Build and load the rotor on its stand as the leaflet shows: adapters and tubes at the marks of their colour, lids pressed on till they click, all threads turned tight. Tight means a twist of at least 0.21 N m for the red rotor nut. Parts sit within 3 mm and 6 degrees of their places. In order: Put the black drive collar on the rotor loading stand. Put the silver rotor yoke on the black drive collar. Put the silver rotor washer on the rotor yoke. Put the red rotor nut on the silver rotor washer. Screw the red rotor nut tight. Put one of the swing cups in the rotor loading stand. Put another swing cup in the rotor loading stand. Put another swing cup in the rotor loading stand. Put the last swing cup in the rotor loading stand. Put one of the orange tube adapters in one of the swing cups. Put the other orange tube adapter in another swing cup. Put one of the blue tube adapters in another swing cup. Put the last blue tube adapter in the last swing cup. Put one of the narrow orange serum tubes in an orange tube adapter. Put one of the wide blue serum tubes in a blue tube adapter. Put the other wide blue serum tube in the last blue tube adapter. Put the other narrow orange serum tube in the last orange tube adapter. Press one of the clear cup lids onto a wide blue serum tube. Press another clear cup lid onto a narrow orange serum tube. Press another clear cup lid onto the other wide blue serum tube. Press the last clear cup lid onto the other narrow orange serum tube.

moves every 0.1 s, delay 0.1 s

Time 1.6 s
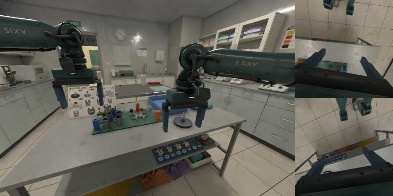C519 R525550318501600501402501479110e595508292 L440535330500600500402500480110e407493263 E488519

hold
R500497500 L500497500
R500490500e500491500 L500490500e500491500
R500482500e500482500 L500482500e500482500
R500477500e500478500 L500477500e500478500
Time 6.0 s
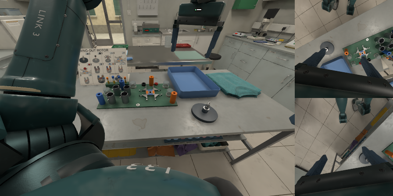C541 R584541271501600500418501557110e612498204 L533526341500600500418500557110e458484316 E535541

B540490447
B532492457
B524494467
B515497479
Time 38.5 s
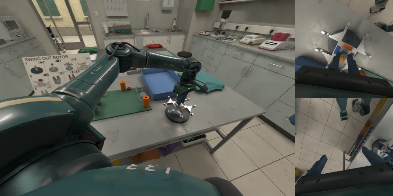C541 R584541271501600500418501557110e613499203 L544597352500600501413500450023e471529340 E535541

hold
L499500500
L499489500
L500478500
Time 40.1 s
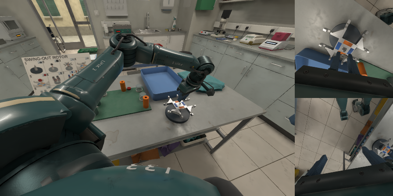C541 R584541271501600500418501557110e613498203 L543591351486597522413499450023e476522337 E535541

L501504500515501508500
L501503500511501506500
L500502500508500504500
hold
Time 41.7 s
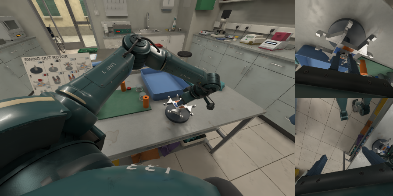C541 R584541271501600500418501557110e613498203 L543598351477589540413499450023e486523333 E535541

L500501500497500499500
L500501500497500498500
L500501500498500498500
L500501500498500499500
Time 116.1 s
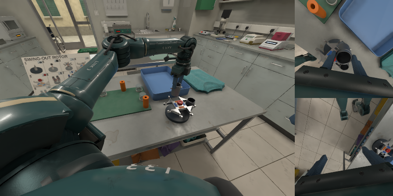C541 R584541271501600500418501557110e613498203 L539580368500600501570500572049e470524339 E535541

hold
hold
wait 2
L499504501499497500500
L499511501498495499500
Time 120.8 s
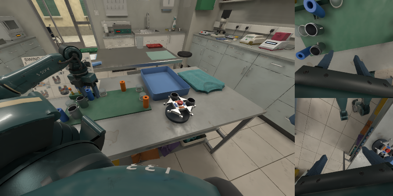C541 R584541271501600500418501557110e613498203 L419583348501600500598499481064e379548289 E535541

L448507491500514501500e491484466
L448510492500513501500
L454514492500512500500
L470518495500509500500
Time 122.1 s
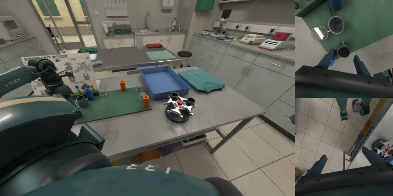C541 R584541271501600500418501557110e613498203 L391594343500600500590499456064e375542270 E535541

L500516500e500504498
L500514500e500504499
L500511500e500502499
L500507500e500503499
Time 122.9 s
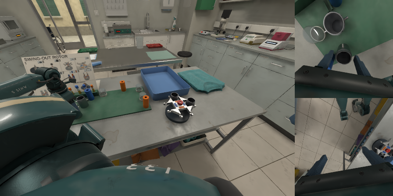C541 R584541271501600500418501557110e613498203 L391603343500600501590500456064e375544269 E535541

L500500500500500500460
L500500500500500500460
L500500500500500500460
L500500500500500500460
L500500500500500500490
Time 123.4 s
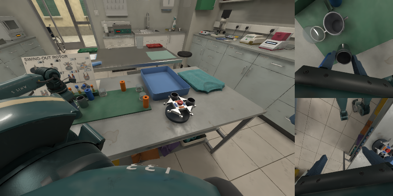C541 R584541271501600500418501557110e613498203 L391603343500600501590500456049e375544269 E535541

L500500500500500500490
L500500500500500500490
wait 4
L500491500
L502480500500499500500
L510468500500498500500
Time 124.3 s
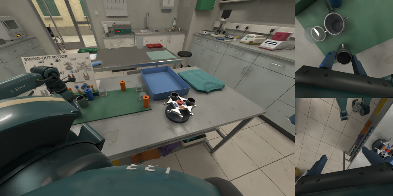C541 R584541271501600500418501557110e613498203 L391602343501600501590500456049e375544269 E535541

L519461500500497500500e501499508
L529463501500496500500
L537468502500496500500e502493519
L544474502499496500500e502486523
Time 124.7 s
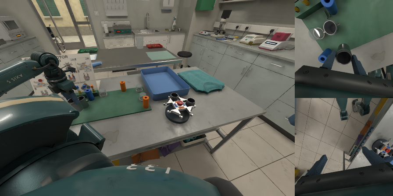C541 R584542271501600500418501557110e613499203 L399588344500600501592500460049e375543272 E535541

L548478501500496500500e504490526
L549482501500496500500e506496529
L550485502500496499500e509499535
L551487502500496499500
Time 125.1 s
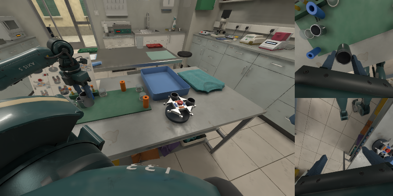C541 R584541271501600500418501557110e613498203 L418577344500600501594500465049e377539283 E535541

L551489502500496500500
L551490501500496500500
L551492501500496500500
L552493502500496499500
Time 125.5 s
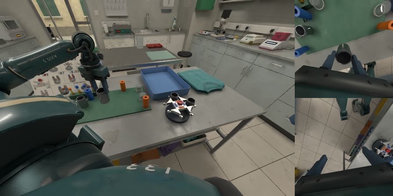C541 R584541271501600500418501557110e613498203 L443572345500600500596500472049e383538300 E535541

L552495502500496499500
L552496501500496500500
L552496501500496500500e537495537
L552497501500496500500e540493534
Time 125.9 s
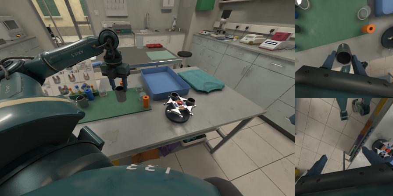C541 R584541271501600500418501557110e613498203 L466570345500600500597500478049e396537318 E535541

L551498501500496499500
L552499502500496499500
L552500502500496499500
L552501501500496500500
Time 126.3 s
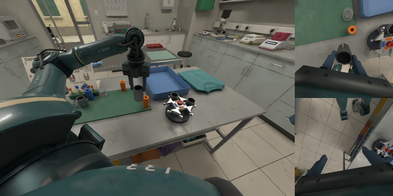C541 R584541271501600500418501557110e613498203 L488570346500600500599500484049e414535332 E535541

L552503501501496500500
L552505501501496500500
L551507501500496500500
L548510501500496499500e543497506
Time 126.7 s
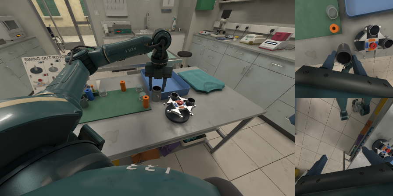C541 R584541271501600500418501557110e613498203 L510571347499600500599501490049e435534340 E535541

L543514501500497499500e537499503
L528517501e525507502
Re500498500 L512518501500499500500e509509501
L502513501
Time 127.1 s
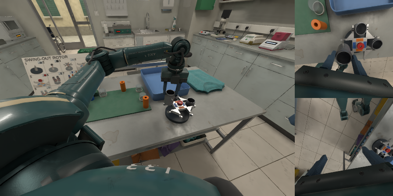C541 R584542271501600500418501557110e613499203 L526579347500600499600500493049e451536342 E535541

hold
hold
hold
L499508500501501500500
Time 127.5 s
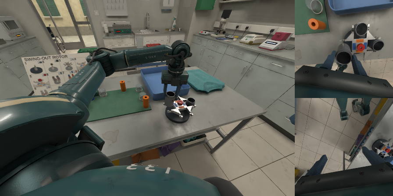C541 R584541271501600500418501557110e613498203 L526580347500600499600500494049e452536342 E535541

L499517499501502500500
L500522499
L500523500
L500523500
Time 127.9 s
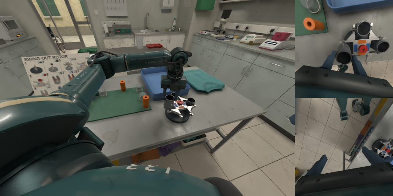C541 R584541271501600500418501557110e613498203 L526587347500600500600500492049e451539342 E535541

L500523500
L500521500
L500519500
L500511500
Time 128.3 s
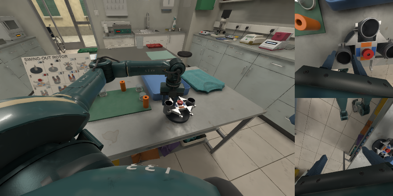C541 R584541271501600500418501557110e613498203 L526597347500600500600500492049e451543342 E535541

hold
hold
L500501500500501500511
hold
L500500500
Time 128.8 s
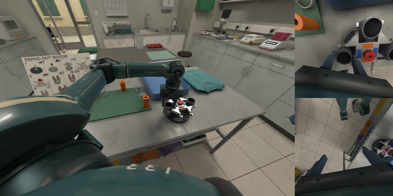C541 R584541271501600500418501557110e613498203 L526599347500600500600500492049e451544342 E535541

hold
hold
L500500500
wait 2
L500490500
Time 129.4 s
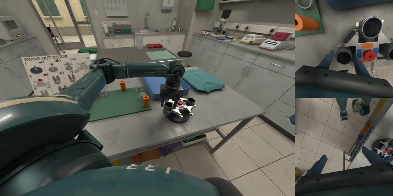C541 R584541271501600500418501557110e613498203 L526599347500600500600500492060e451544342 E535541

L497479500
L483473502
L467475505500502500500
L455480507500503500500
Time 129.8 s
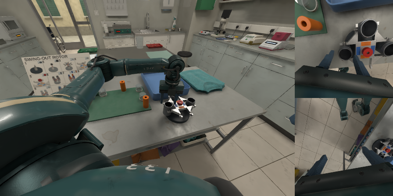C541 R584541271501600500418501557110e613498203 L523591347500600500600500492060e448541342 E535541

L450486507500503500504
L447491507500503500500
L447494507500503500500
L447495507500503501500
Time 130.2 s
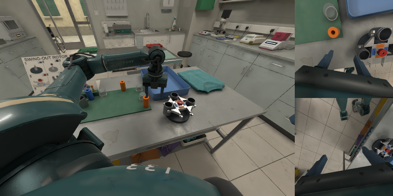C541 R584541271501600500418501557110e613498203 L502585350501600501599499487064e428539338 E535541

L446496508499503501500
L446497508
L446498507500502500500
L446498507500503500500
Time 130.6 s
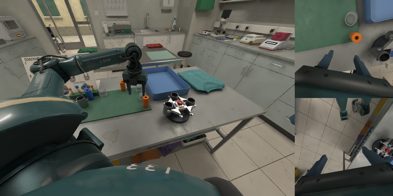C541 R584541271501600500418501557110e613498203 L479583353501600501599499483064e408539328 E535541

L447499507500503501500
L447500508500503501500
L447500508500503500500
L446501508500503500500
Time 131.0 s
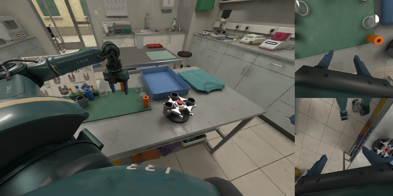C541 R584541271501600500418501557110e613498203 L456582356501600501598500479064e393538315 E535541

L446502507500503501500
L446502507500503501500e483501474
L446502508500503500500e485502475
L447504508500503500500e488502478
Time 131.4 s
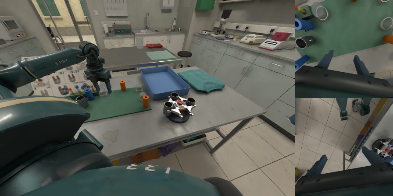C541 R584541271501600500418501557110e613498203 L432583360501600501597500474064e384537302 E535541

L447505507
L447507507500502501500
L448508507500503501500
L449511507500503500500
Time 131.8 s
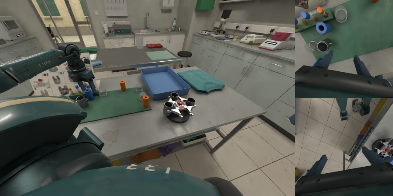C541 R584541271501600500418501557110e613498203 L409585363501600501596499471064e380537293 E535541

L454515506500503500500
L470519504e498504497
L487520502e500504500
L497513501
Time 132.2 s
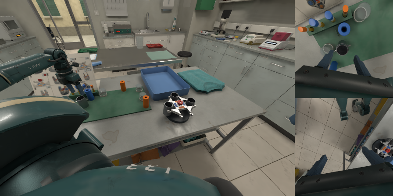C541 R584541271501600500418501557110e613498203 L392590365501600500594499467064e379537290 E535541

hold
hold
hold
L500508501500501501500
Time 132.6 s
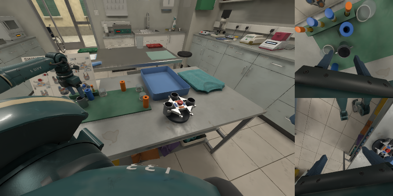C541 R584541271501600500418501557110e613498203 L390595365501600501594499467064e379538290 E535541

L501516501499501501500
L501519500
L500516500
L500511500
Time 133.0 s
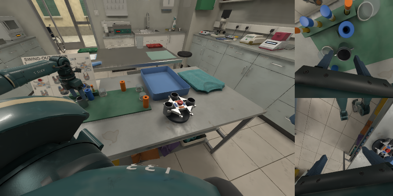C541 R584541271501600500418501557110e613498203 L390600366500600500594500466064e380537291 E535541

L501505500
L500502500
hold
hold
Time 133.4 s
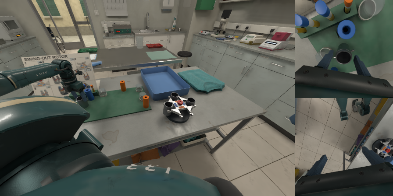C541 R584541271501600500418501557110e613498203 L390603366500600500594500466064e380537292 E535541

L500500500500500500460
L500500500500500500460
L500500500500500500460
L500500500500500500460
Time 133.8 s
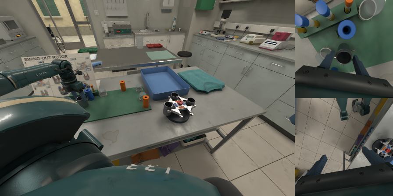C541 R584541271501600500418501557110e613498203 L390603366500600500594500466053e380537292 E535541

L500500500500500500490
L500500500500500500490
L500500500500500500490
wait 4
L501491500
L503480499
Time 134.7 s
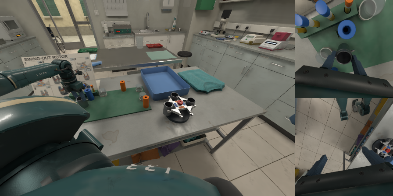C541 R584541271501600500418501557110e613498203 L390603366500600500594500466049e380537292 E535541

L510468497
L520462496
L532463494500501500500e500503502
L540470492
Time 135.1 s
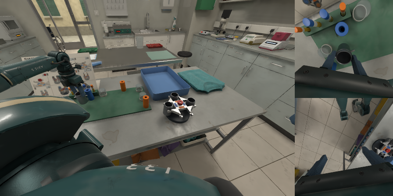C541 R584541271501600500418501557110e613498203 L395591365500600500594500466049e379537291 E535541

L546475492
L548480491
L549484490
L550486489500501500500
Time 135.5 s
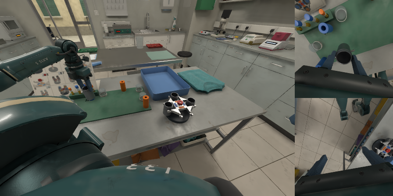C541 R584541271501600500418501557110e613498203 L413580361500600500594500465049e381537294 E535541

L550488490
L551489490
L551491490
L551491490
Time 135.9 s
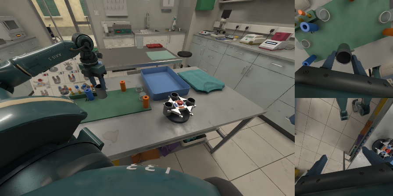C541 R584541271501600500418501557110e613498203 L435575357499600500594501465049e385537303 E535541

L551492489
L552493489500501500500
L551495490
Re500500500 L551496490e531496530
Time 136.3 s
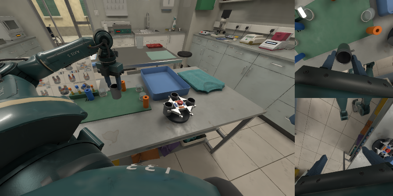C541 R584541271501600500418501557110e613498203 L457571352499600500593501464049e395537316 E535541

L552496489
L552496489500501499500
L552497489
L552498490
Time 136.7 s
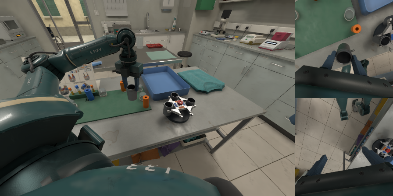C541 R584541271501600500418501557110e613498203 L479570347499600500593501463049e410536329 E535541

L551499490
L551500489e545494516
L552500489
L552500489501501500500e548491510
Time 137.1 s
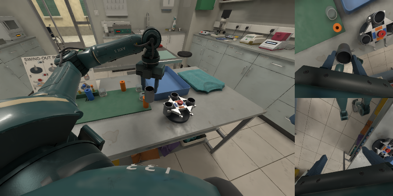C541 R584541271501600500418501557110e613498203 L502569343499600499593501463049e429534338 E535541

L552502489e548486506
L551504489
L551505489
L550506490
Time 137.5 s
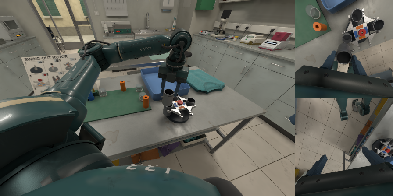C541 R584541271501600500418501557110e613498203 L524570338498600500593502462049e451530342 E535541

L548510490500501499500
L543513491
L528517494
L512519498
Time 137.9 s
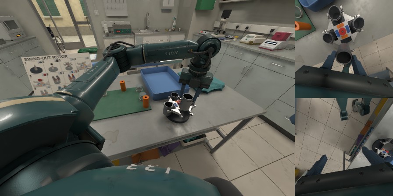C541 R584541271501600500418501557110e613498203 L545574334499600500592501462049e471531339 E535541

L503513500500500500500
hold
hold
hold
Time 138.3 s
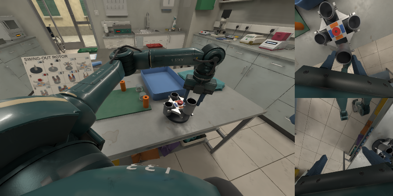C541 R584541271501600500418501557110e613498203 L548580333499600500592501462049e474533339 E535541

L499508502
L499517503500499499500
L499522502
L499522501
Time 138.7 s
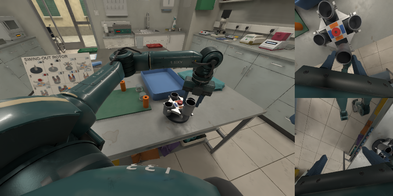C541 R584541271501600500418501557110e613498203 L548583334499600500593501462049e473535339 E535541

L500523500
L500523500
L500521500
L499518500
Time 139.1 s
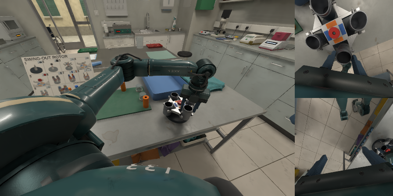C541 R584541271501600500418501557110e613498203 L548593334500600500593500462049e473540339 E535541

L500511500
hold
hold
L500501500500500500511
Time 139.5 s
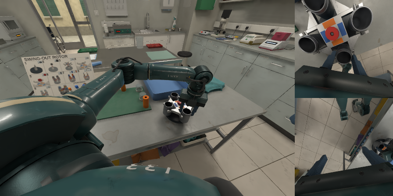C541 R584541271501600500418501557110e613498203 L548598334500600500593500462049e473542339 E535541

hold
hold
hold
hold
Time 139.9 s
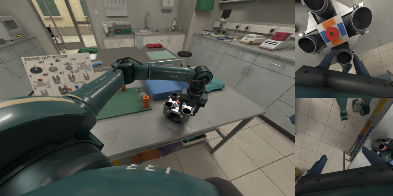C541 R584541271501600500418501557110e613498203 L548599334500600500593500462060e473543339 E535541

L500499500
hold
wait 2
L500490500
L498480501
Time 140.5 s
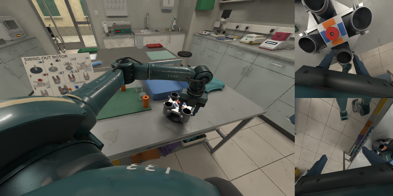C541 R584541271501600500418501557110e613498203 L548598334500600500593500462060e473542339 E535541

L489472506
L477470513
L466475520
L459483523500500500493
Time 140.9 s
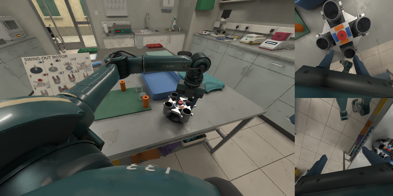C541 R584541271501600500418501557110e613498203 L541586338500600500593500462060e468537341 E535541

L456490525
L454494527
L454498527
L454501526
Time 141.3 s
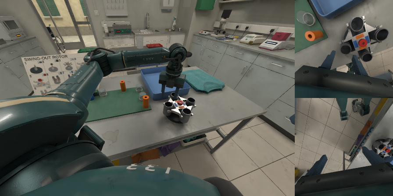C541 R584541271501600500418501557110e613498203 L522582349500600501593500462053e449536342 E535541

L455504525e462499494
L455508526
L458514524
L463520520
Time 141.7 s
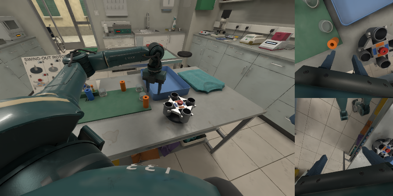C541 R584541271501600500418501557110e613498203 L502585360500600500593500462053e432536339 E535541

L477522513
L491521505
L499513502
L500505500
